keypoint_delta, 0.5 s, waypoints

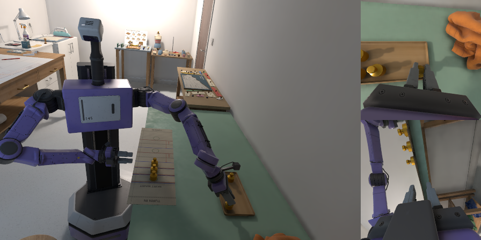R -188 715 924, 100 0 6, 0 100 0, 30. L 276 659 637, 60 80 -9, -14 0 -99, 17. Base. Camera 715, 5 45 89, 99 -11 0

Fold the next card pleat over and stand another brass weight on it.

R500500500500499500500499499 L439449534503500514498500482 B500500500
